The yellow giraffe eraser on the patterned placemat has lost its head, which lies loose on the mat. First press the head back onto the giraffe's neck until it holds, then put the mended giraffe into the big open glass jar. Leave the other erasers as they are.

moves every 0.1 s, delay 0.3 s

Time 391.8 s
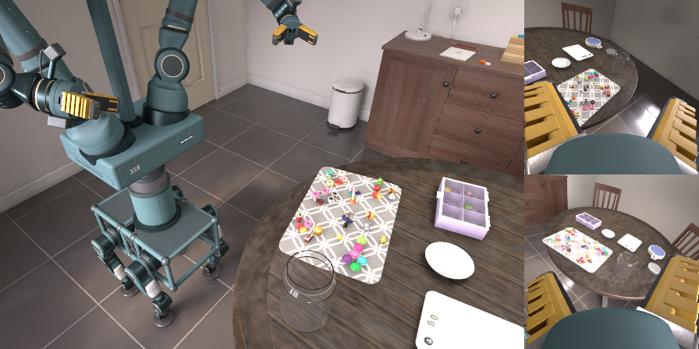C540 R426586401597525500510460409087e341529461 L528594528514523404401495484087e453533565

hold
R500502500 L500503500
R500509500e500509500 L500509500e500509500
R500517500e500518501 L500517500e499518500
R500524500e500523499 L500523500e500523500
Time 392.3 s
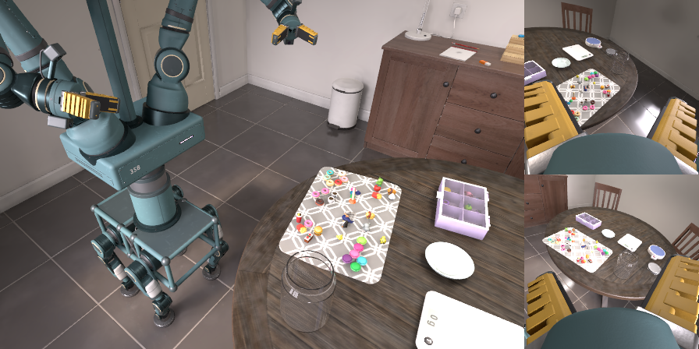C540 R426586401597525500510460409087e341529461 L528595528514523404401495484087e454533565

R500527500e501522496 L500527500e503523501
R500524500e501521498 L500524500e502522500
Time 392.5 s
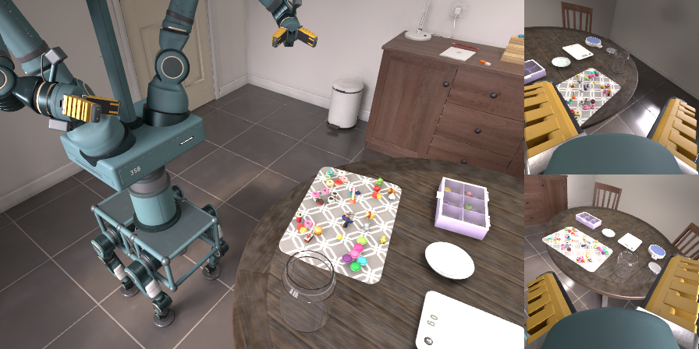C540 R426590401597525500510460409087e341532461 L528598528514523404401495484087e454537565

R500521500e500520500 L500521500e501521500
R500520500e500520500 L500519500e500520500
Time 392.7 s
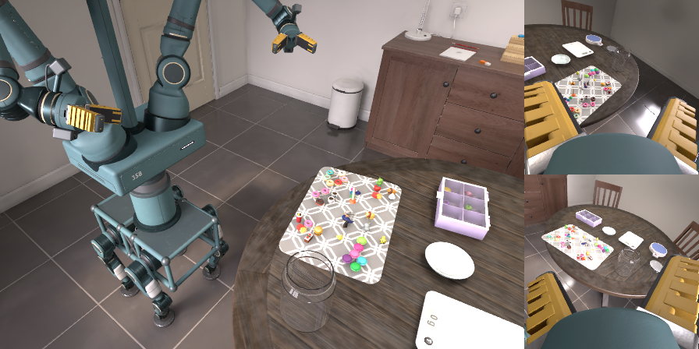C540 R426597401597524500510460409087e341537460 L528605528514523404401495484087e454542565

R500520500e500520500 L500520500e500520500
R500516500e499520502 L500517500e498519499
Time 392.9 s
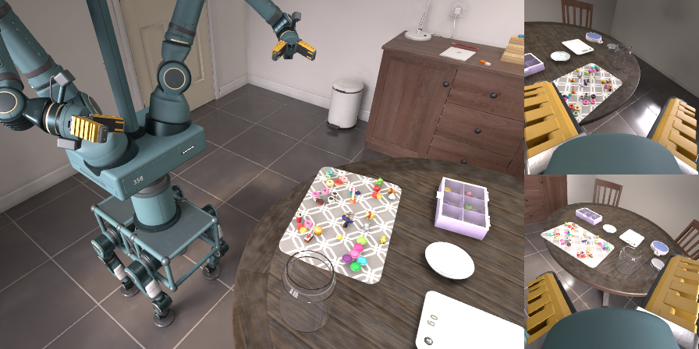C540 R426600401597524500510460409087e341542460 L528608528514523404401495484087e454546565

R500510500e498518505 L500511500e496516499
hold
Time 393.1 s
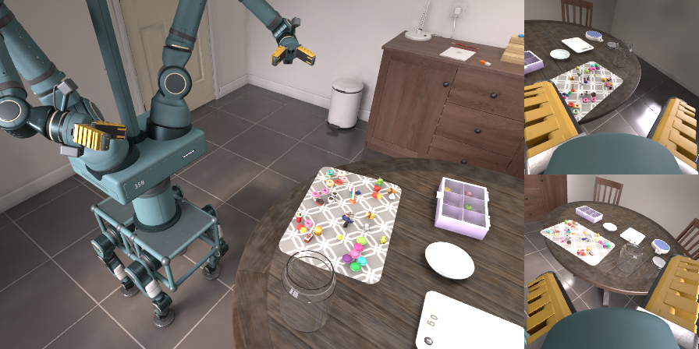C540 R426605401597524500510460409087e341546460 L528613528514523404401495484087e454551565

hold
hold
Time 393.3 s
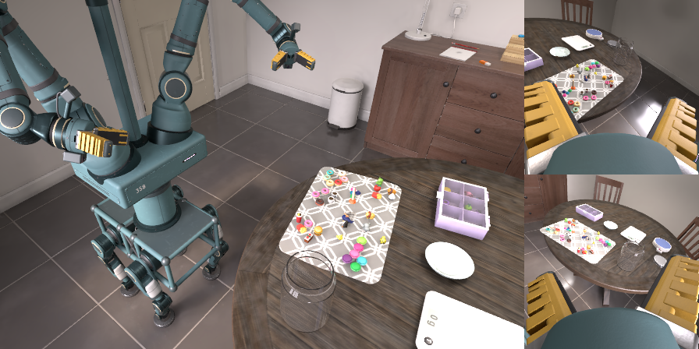C540 R426607401597525500510460409087e341550461 L528616528514523404401495484087e454555565

L500501500
R500501500
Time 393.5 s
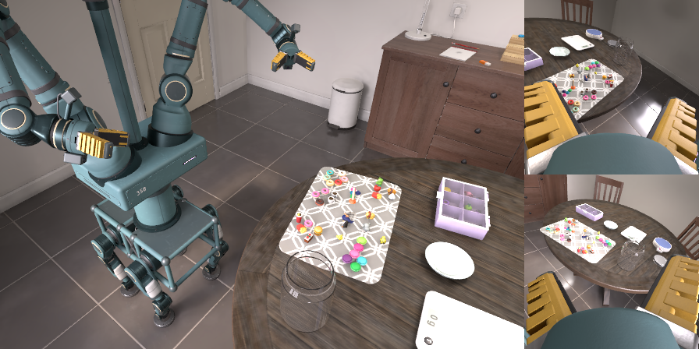C540 R426607401597524500510460409087e340551461 L528615528514523404401495484087e453555565

L501501498
L503502494500499500500
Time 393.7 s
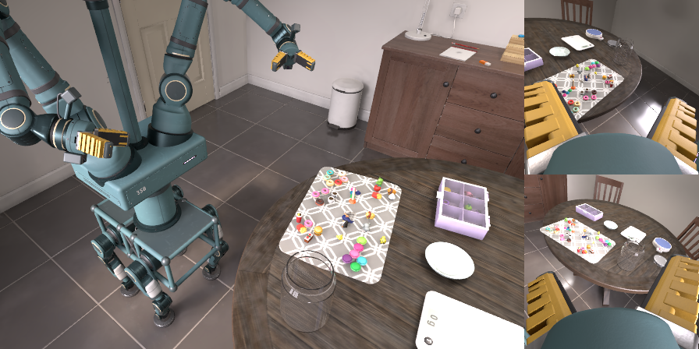C540 R426607401597525500510460409087e340551461 L528615528514523404401495484087e453555565

L507505486501497500494
L511508475502494500500
L516512464503492500487
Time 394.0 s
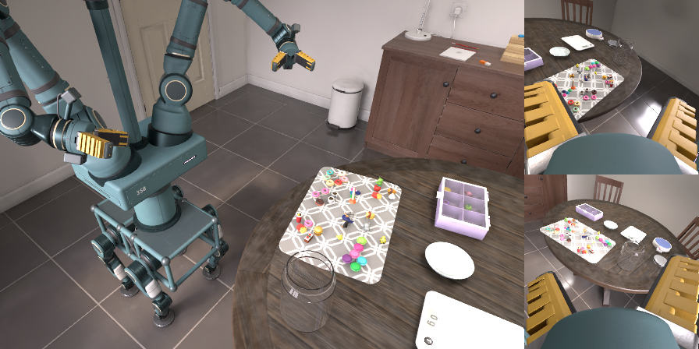C540 R426607401597525500510460409087e340551461 L529616527515523404401495484087e454555565

L520516455503490500500
L523520449503488500479
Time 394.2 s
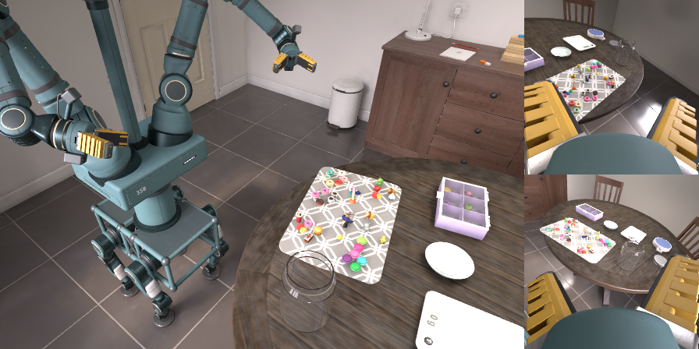C540 R426607401597525500510460409087e340551461 L530617523517524404402495481087e454555564

L524523446504487501500
L524525443505487502491
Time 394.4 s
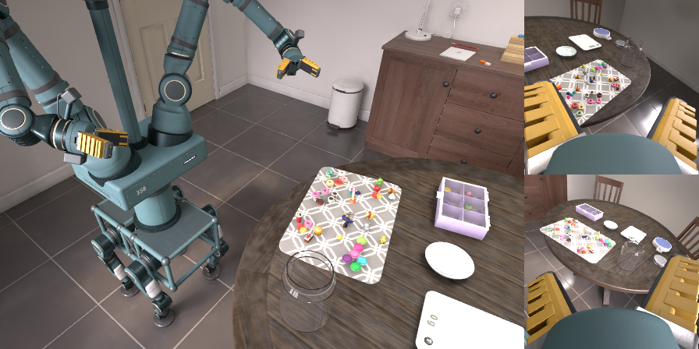C540 R426607401597525500510460409087e340551461 L534620515523526406403495475084e457556563

L524526443505487503500
L524527445505487503491
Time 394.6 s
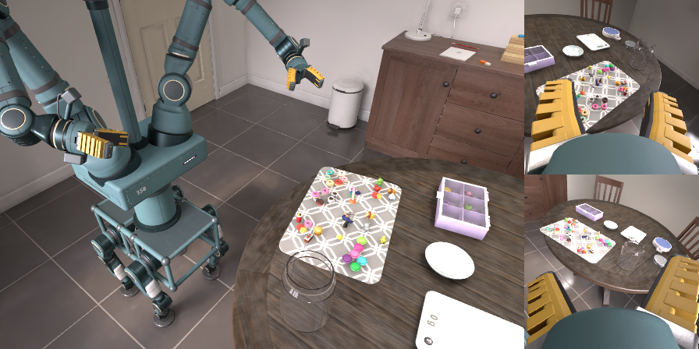C540 R426607401597525500510460409087e340551461 L539624504531528409406496466067e462557561

L524530445505487503500
L523531445505487504490
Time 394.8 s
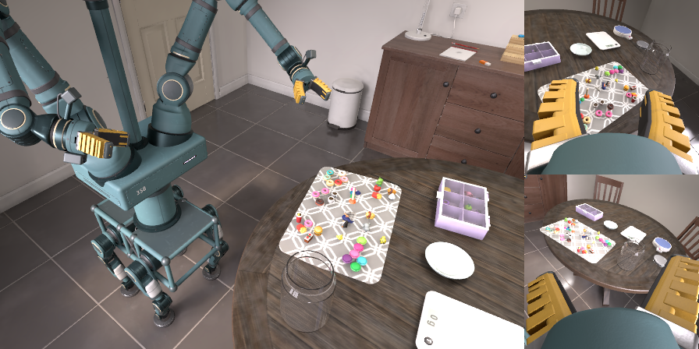C540 R426607401597525500510460409087e340551461 L546631488541533415411495456059e469560558

L521532447505488504500
L521534447506488504496
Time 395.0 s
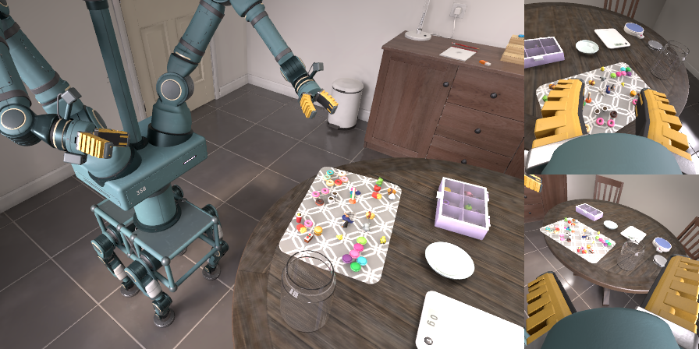C540 R426607401597525500510460409087e340551461 L550636479546536419414495449052e477564553

L522536447506488505500
L522537448506489505500
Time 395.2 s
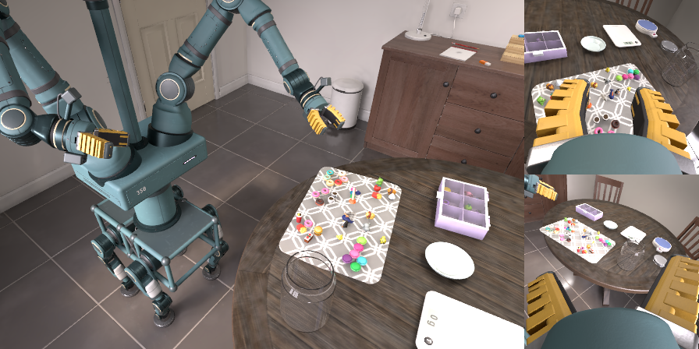C540 R426607401597525500510460409087e340551461 L556644465553541426420494440043e484568545

L523538451507489505500e502525419
L523539452507489505500e493530413
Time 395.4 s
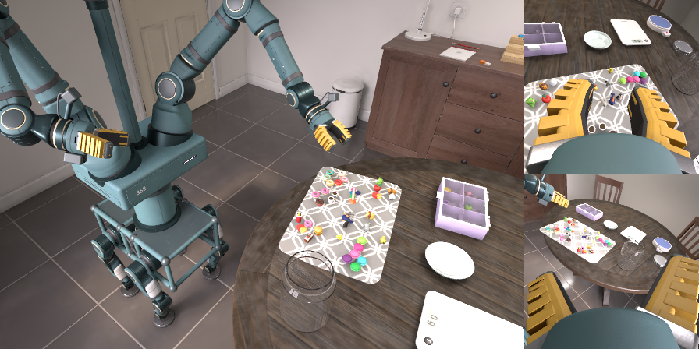C540 R426607401597525500510460409087e340551461 L561652453557546432426493433041e489573531

L523539452507490504500e490539418
L523540457507490504500e492548431
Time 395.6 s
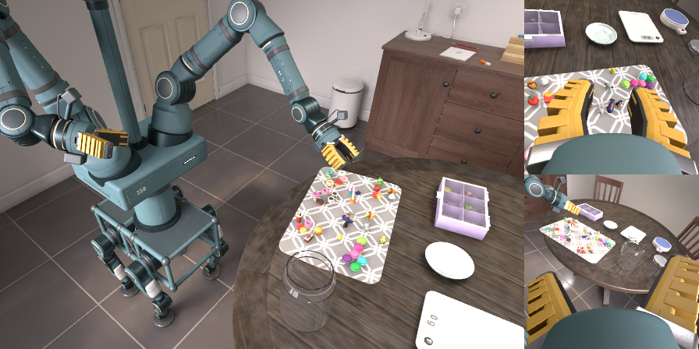C540 R426607401597525500510460409087e340551461 L565659445559551437430493429041e491579515

L522539463507491504500e497552448
L519534471506493503500
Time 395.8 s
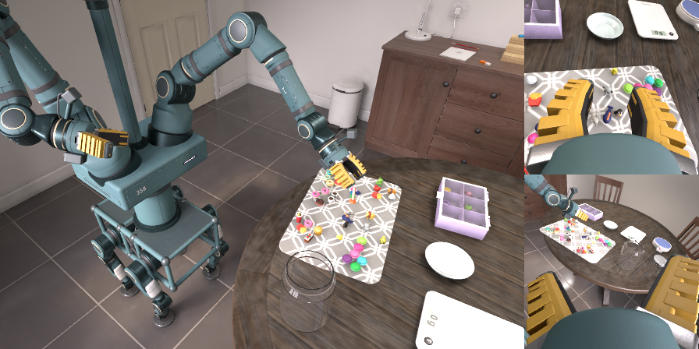C540 R426607401597525500510460409087e340550461 L571669433561557446437495423041e489587498

L516527480505494502500
L513522487503496502500e507534491
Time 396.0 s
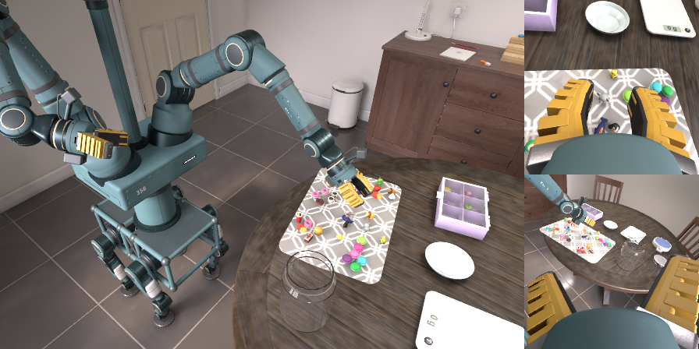C540 R426608401597525500510460409087e340551461 L575676426562561451441496419041e489598487

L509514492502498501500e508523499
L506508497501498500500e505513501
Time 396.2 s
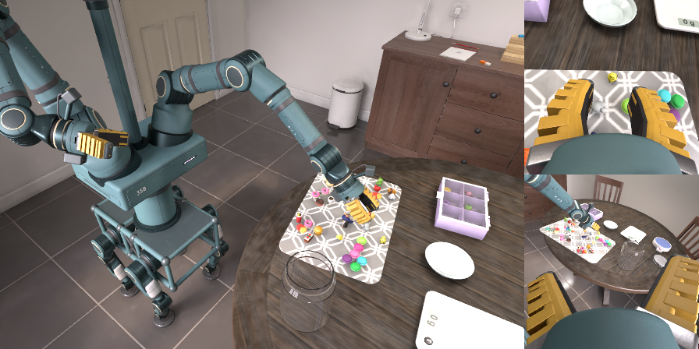C540 R426607401597525500510460409087e340551461 L578683420563565457445498417041e490607482

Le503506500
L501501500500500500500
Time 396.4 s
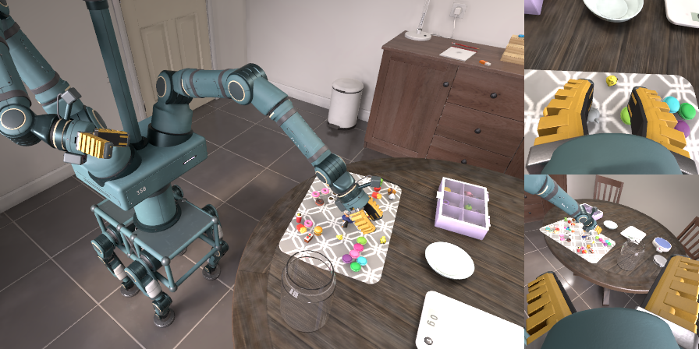C540 R426607401597525500510460409087e340551461 L581688418563567460447500415041e492613482

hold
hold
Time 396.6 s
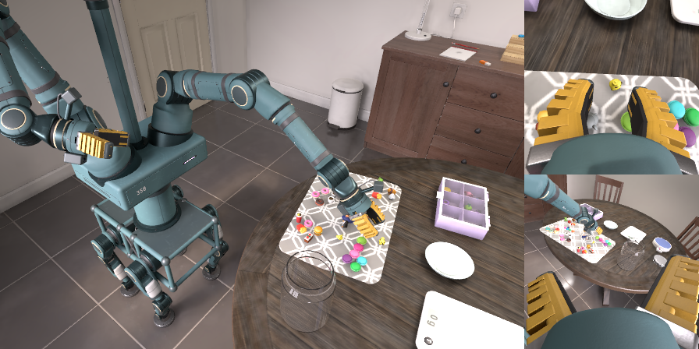C540 R426607401597525500510460409087e340551461 L582689417563567461448500415041e493614482

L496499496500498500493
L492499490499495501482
